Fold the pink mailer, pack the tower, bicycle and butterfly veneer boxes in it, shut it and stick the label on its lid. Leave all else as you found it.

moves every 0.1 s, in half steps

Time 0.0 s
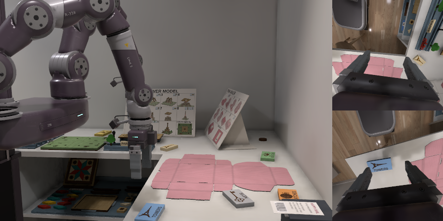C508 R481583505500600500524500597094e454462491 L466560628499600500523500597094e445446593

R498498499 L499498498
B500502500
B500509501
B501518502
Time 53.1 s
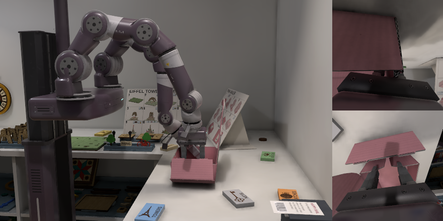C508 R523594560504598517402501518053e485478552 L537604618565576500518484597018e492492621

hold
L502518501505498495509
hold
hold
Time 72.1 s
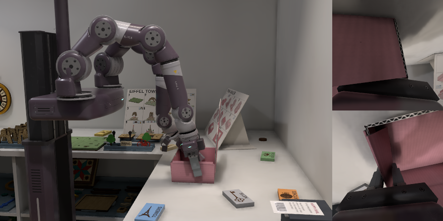C508 R528604561525597501519494598026e488483559 L537604618568573506516477596024e491494618

R497508495501502490500
R497504495
hold
hold
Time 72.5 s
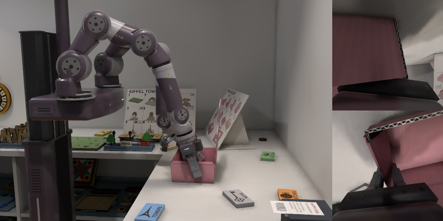C508 R528604561530595502519492598026e482486559 L537604618568573506516477596024e491494618

R498504499499498498495e498502501
R498504499498500483500
R499504498494502469500
R499504496482502466500
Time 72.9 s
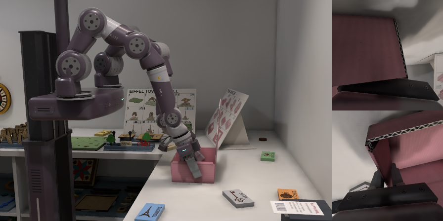C508 R528604560542591500518491598023e476488559 L537604618568573506516477596024e492494618

R498504493469502467510
R499502489458500470500
R497502487456498478500
R497504489470500488500
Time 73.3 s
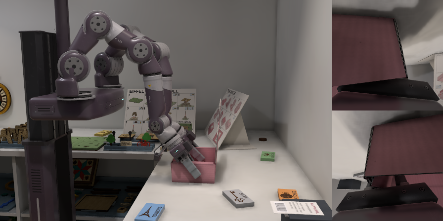C508 R528604559561576478518514597034e477492569 L537604618568573506516477596023e491494617

R496514491
R498520493
R498522493
R498522493
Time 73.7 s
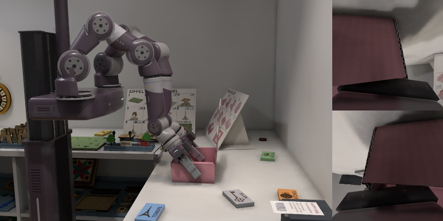C508 R528605558561575474518519597033e478494570 L537604618568573506516477596023e492494617

hold
hold
hold
hold
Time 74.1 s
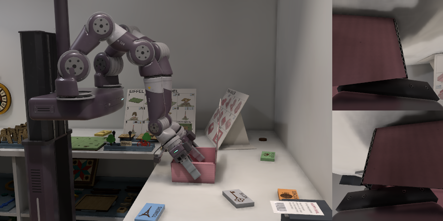C508 R527605558560576473518519596034e478494570 L537604618568573506516477596023e491494617

hold
hold
hold
hold
